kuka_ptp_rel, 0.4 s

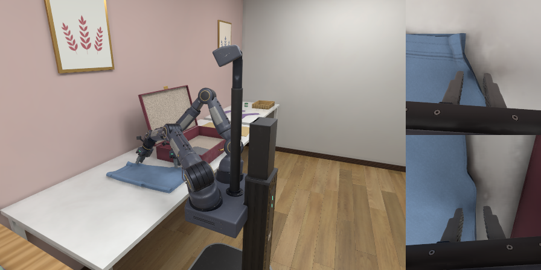R joints -19 36 -11 108 -24 43 19, 439 -156 817, 0 -5 -100, 15 -99 5, 31. L joints -38 81 -25 39 -19 51 39, 701 -78 821, 50 15 -85, 0 -99 -17, 30. Torso joints 443. Base. Camera -434 1040 1501, 47 -83 -31, -87 -49 -2

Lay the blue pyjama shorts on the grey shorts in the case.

R: PTP_REL {A1 -0.32, A2 -4.41, A3 2.36, A4 -2.15, A5 -0.15, A6 6.97, A7 -6.49}
L: PTP_REL {A1 0.56, A2 -6.34, A3 3.61, A4 3.18, A5 1.56, A6 1.79, A7 -6.54}
